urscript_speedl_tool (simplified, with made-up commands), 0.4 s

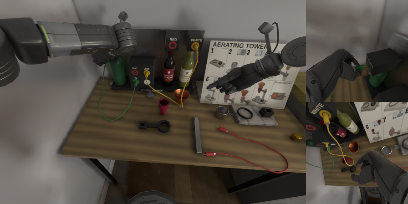R 214 300 354, -89 42 -18, 21 72 66, 17, tips 15 24 125, 15 70 125, 6 43 74, -10 41 66, -22 39 60. L -208 301 539, -8 83 55, 99 12 -3, 4, tips 15 -33 124, 16 -60 126, 7 -45 64, -10 -42 56, -22 -42 51. Base. Head -7 44. Camera 1350, 0 74 68, 100 -1 0

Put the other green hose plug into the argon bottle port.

right: speedl(in_tool([0.000, 0.001, 0.000, 0.00, 0.00, 0.00]), a=5)
right: rq_move(210)
right: set_thumb([0.000, 0.000, 0.000])
right: set_index([0.000, 0.000, 0.000])
right: set_middle([0.000, 0.000, 0.000])
right: set_ring([0.000, 0.000, 0.000])
right: set_little([0.000, 0.000, 0.000])
left: speedl(in_tool([0.023, 0.000, 0.014, 0.01, 0.00, -0.01]), a=5)
left: rq_move(255)
left: set_thumb([0.000, 0.000, 0.000])
left: set_index([0.000, 0.000, 0.000])
left: set_middle([0.000, 0.000, 0.000])
left: set_ring([0.000, 0.000, 0.000])
left: set_little([0.000, 0.000, 0.000])
set_base([0.000, 0.000, 0.000])
set_head([0.00, 0.00])
